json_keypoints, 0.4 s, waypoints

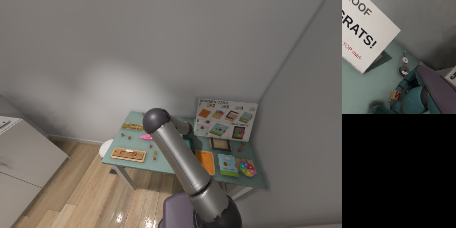R 598 25 25, 0 0 -100, 97 -24 0, 7, tips 15 30 125, 16 61 126, 6 44 73, -10 40 65, -21 39 58. Base. Head -2 44. Camera 25 152 810, 72 -3 -70, -4 -100 0
{"arm": {"points": [597.8, 24.8, 145.4, 584.9, 27.9, 25.4, 611.4, 21.3, 25.5], "thumb": [15.0, 29.8, 124.5], "index": [15.5, 60.5, 125.6], "middle": [6.5, 43.7, 72.6], "ring": [-9.9, 40.4, 64.7], "little": [-21.2, 39.5, 58.5]}, "base": [0.0, 0.0, 0.000], "head": [-0.039, 0.770]}

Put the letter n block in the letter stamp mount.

{"arm": {"points": [596.9, 27.4, 183.0, 587.5, 29.7, 63.0, 606.9, 24.8, 63.1], "thumb": [16.1, 43.1, 120.4], "index": [17.5, 48.4, 121.5], "middle": [6.5, 43.7, 68.6], "ring": [-9.9, 40.2, 60.6], "little": [-20.2, 40.0, 54.7]}}
